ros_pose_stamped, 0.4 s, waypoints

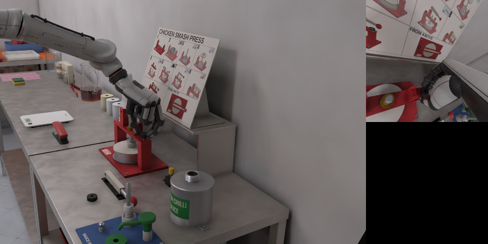R 695 40 152, -1 -1 -100, 78 -63 -1, 22, tips 22 44 177, 34 86 178, 9 89 177, -14 61 79, -31 59 72. Base. Camera 186 -1100 615, 47 82 -33, 87 -49 2
pose: {position: {x: 0.6946, y: 0.0405, z: 0.1517}, orientation: {x: 0.903, y: 0.430, z: -0.008, w: 0.000}}
gripper: {position: 0.0219}
thumb: {thumb_x: 0.0221, thumb_y: 0.0445, thumb_z: 0.1766}
index: {index_x: 0.0340, index_y: 0.0862, index_z: 0.1779}
middle: {middle_x: 0.0093, middle_y: 0.0891, middle_z: 0.1774}
ring: {ring_x: -0.0141, ring_y: 0.0609, ring_z: 0.0792}
little: {little_x: -0.0312, little_y: 0.0595, little_z: 0.0719}
base: {forward: 0.0000, left: 0.0000, turn_left: 0.000}

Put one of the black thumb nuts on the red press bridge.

pose: {position: {x: 0.6944, y: 0.0403, z: 0.1484}, orientation: {x: 0.903, y: 0.430, z: -0.008, w: 0.000}}
gripper: {position: 0.0265}
thumb: {thumb_x: 0.0227, thumb_y: 0.0419, thumb_z: 0.1767}
index: {index_x: 0.0342, index_y: 0.0883, index_z: 0.1781}
middle: {middle_x: 0.0094, middle_y: 0.0907, middle_z: 0.1776}
ring: {ring_x: -0.0145, ring_y: 0.0609, ring_z: 0.0792}
little: {little_x: -0.0304, little_y: 0.0591, little_z: 0.0723}
